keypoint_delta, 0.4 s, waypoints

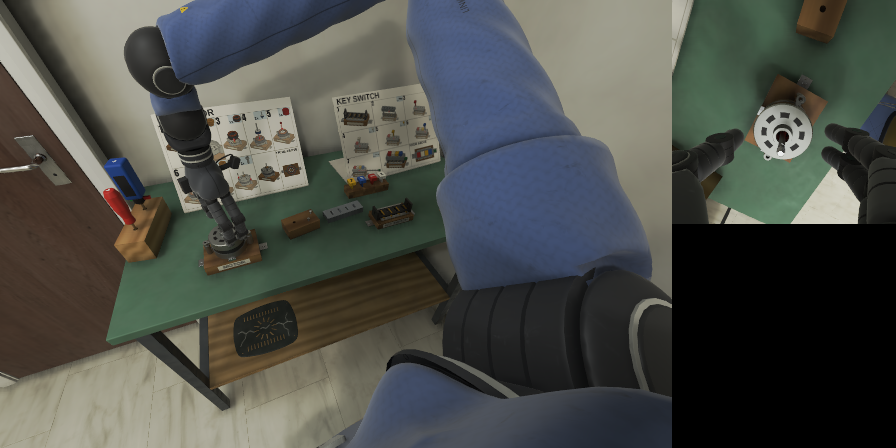R -280 451 477, -3 100 2, 71 3 -70, 96, tips 0 -60 176, 15 58 178, -15 58 178. Base. Camera 569, 0 69 73, 100 0 0

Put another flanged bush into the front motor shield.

R500399500497499503503500497t500500500i500500500m500501500 B500500500
